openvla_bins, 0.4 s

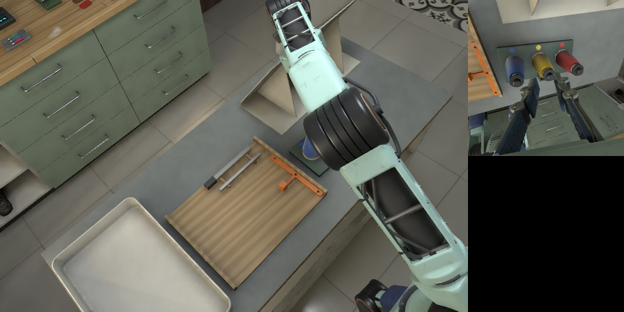R 224 -170 968, 42 46 78, 54 -82 19, 28. Base. Camera 968, -9 -53 -84

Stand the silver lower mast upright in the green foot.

70 166 142 111 118 52 52 128 128 128
